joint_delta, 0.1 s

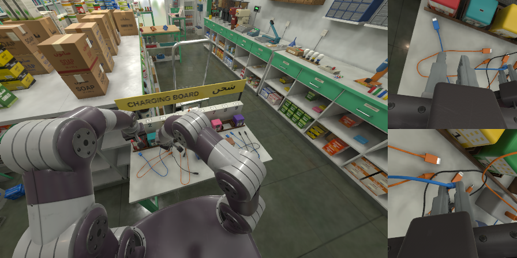R joints -29 20 45 78 -48 25 21, 507 -19 117, 43 -12 -89, 68 -61 41, 11. L joints -10 10 23 98 -14 29 30, 506 137 234, 35 6 -93, 16 -99 0, 20. Torso joints 705. Base. Camera 18 -22 779, 64 -19 -74, -29 -96 0

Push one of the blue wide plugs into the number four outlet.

R539466496526643466596489 L500500500500499500501500 B500500500
